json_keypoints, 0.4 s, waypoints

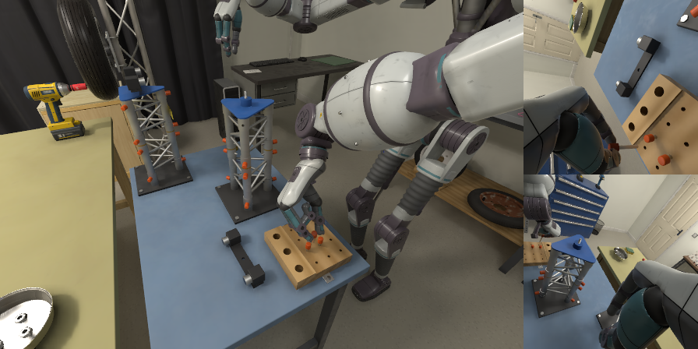R 561 -380 1133, 0 0 -100, 70 71 0, 11, tips 22 36 153, 23 81 155, 8 54 92. L 550 217 832, -25 55 -80, -97 -16 19, 0, tips 21 -43 153, 24 -72 155, 9 -55 81. Base. Camera 797 528 1283, -29 -75 -60, -93 36 -1
{"right": {"points": [561.1, -380.6, 1253.0, 550.0, -391.4, 1133.0, 572.0, -369.0, 1133.1], "thumb": [21.5, 35.7, 153.2], "index": [23.5, 80.7, 155.0], "middle": [8.2, 54.3, 92.4]}, "left": {"points": [579.3, 151.0, 927.9, 539.8, 215.2, 834.0, 559.3, 218.5, 830.2], "thumb": [21.2, -42.7, 153.1], "index": [24.0, -72.0, 155.4], "middle": [8.7, -54.6, 80.7]}, "base": [0.0, 0.0, 0.000]}

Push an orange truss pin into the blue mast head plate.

{"right": {"points": [561.2, -380.8, 1253.6, 550.1, -391.8, 1133.6, 572.3, -369.2, 1133.6], "thumb": [21.6, 35.4, 153.2], "index": [23.4, 80.4, 154.9], "middle": [8.1, 54.4, 92.6]}, "left": {"points": [627.5, 139.1, 955.0, 566.5, 175.9, 857.9, 584.5, 179.1, 849.9], "thumb": [22.3, -51.6, 150.8], "index": [25.2, -62.8, 152.7], "middle": [8.7, -55.6, 78.3]}}
